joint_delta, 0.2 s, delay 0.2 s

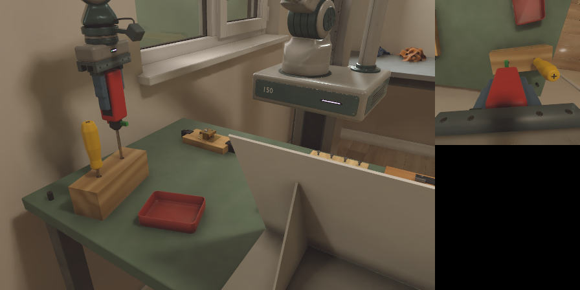R joints 8 47 -17 75 15 60 46, 649 -189 214, -1 0 -100, 95 30 -1, 42. Torso joints 600. Base. Camera 1023 386 426, -71 -55 -45, -61 79 -1

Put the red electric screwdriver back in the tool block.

R504531508513508456494490
